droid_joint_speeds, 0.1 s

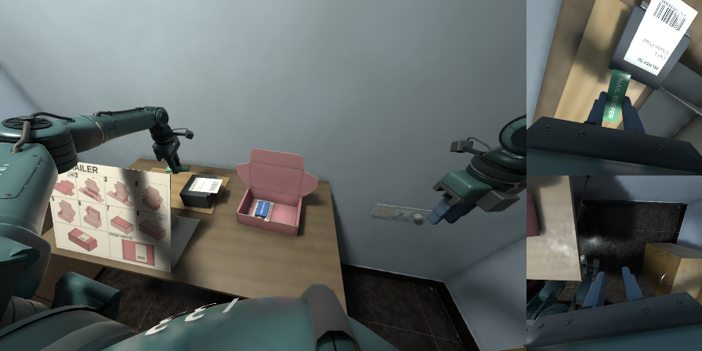R joints 90 61 -83 105 92 -97 24, 447 -297 243, 0 1 -100, 35 -94 -1, 29. L joints 93 53 -111 50 104 -76 -74, 542 506 136, 0 -1 -100, -94 -35 0, 27. Torso joints 497. Base. Camera 110 22 569, 73 21 -65, 28 -96 0

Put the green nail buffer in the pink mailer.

[0.00, 0.02, 0.00, 0.02, 0.00, 0.00, 0.01, 0.74, 0.02, 0.03, 0.00, 0.05, -0.01, 0.00, 0.02, 0.78, 0.000, 0.017, -0.082, 0.07]
